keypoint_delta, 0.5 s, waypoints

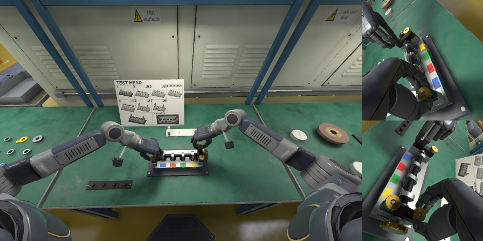R 98 590 342, 1 100 0, -100 1 10, 18, tips 14 30 124, 24 64 125, 6 63 125, -10 41 58, -21 40 52. L -133 591 278, -1 100 0, -100 -1 -9, 17, tips 17 -32 123, 24 -63 124, 6 -65 124, -10 -40 58, -21 -41 53. Base. Camera 711, 0 75 66, 100 0 0

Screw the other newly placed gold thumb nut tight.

R499500500472499484527499515t503514496i499492498m500495498r499502498l500501499 L500500500527501521480500481t497482494i499508498m500508497r499498498l500500499 B500500500
